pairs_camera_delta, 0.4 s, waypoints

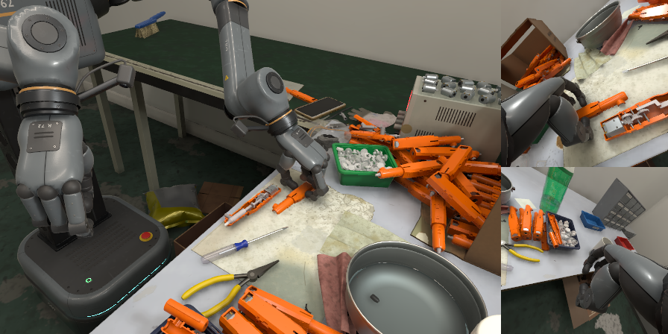R -214 69 437, -1 82 57, 18 56 -81, 10, tips 17 28 107, 26 64 109, 6 44 75, -13 40 66. L 107 53 695, 3 83 55, -83 -28 48, 10, tips 17 -27 107, 25 -63 109, 6 -44 65, -13 -41 58. Camera 1192, 2 -82 -57

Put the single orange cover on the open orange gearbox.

R: position x=+0 y=+0 z=+0 grip=+1 thumb thumb_x=+0 thumb_y=+0 thumb_z=+0 index index_x=-1 index_y=+0 index_z=+0 middle middle_x=+0 middle_y=+0 middle_z=+0 ring ring_x=+0 ring_y=+0 ring_z=+0 | L: position x=+0 y=-10 z=-7 rotation rx=+0.1 ry=+0.0 rz=+0.0 grip=-10 thumb thumb_x=+1 thumb_y=-4 thumb_z=-1 index index_x=+0 index_y=+5 index_z=-2 middle middle_x=+0 middle_y=-1 middle_z=-2 ring ring_x=+0 ring_y=-2 ring_z=-2
